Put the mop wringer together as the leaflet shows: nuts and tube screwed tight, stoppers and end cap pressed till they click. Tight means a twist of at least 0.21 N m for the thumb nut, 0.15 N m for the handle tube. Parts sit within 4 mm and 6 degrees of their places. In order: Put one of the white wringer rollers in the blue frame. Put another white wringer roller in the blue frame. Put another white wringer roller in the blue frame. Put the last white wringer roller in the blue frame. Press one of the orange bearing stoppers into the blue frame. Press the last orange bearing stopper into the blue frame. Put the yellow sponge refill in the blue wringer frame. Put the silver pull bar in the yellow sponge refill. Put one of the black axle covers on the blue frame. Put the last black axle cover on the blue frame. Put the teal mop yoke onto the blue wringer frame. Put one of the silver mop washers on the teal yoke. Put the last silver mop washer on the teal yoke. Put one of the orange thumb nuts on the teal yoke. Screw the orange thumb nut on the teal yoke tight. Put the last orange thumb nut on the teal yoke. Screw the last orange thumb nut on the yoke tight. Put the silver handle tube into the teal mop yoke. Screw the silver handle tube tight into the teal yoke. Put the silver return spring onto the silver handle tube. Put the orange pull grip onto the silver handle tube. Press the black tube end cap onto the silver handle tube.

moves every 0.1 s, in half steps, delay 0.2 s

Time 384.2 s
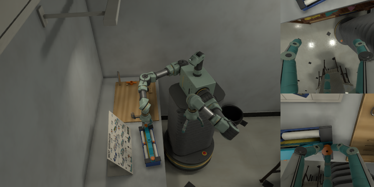C545 R491879537500600501561500579023t500480646i517510645m484511645e493816607 L570820493500600500469500595142t500582647i571459647m429459647e621791456

R502502503500646500500e504536495
R501502502500646500500
R501502502500646500500
R501502502501648502500
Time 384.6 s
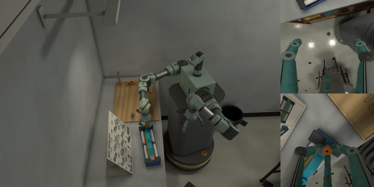C545 R491879537500600500599500517023t500480646i517510645m484511645e493820608 L570820493500600500469500595142t500582647i571459647m429459647e621791456

R501502502501648502500
R502502503499648503500e509540492
R501502504498646501500
R501502504498646501500
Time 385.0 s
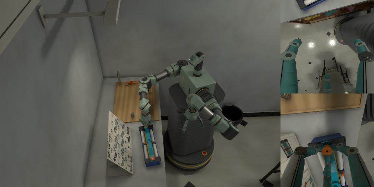C545 R491879537500600501570501429023t500480646i517510645m484511645e494826607 L570820493500600500469500595142t500582647i571459647m429459647e621791456

R501502504500646500500
R501502504500640500500
R501502504500600500500
R501502504500556500500
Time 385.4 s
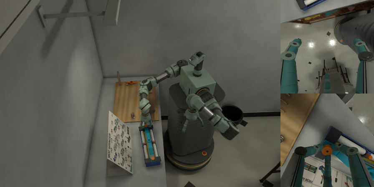C545 R491879537500600501504501400023t500480646i517510645m484511645e495831606 L570820493500600500469500595142t500582647i571459647m429459647e621790456

hold
hold
hold
hold
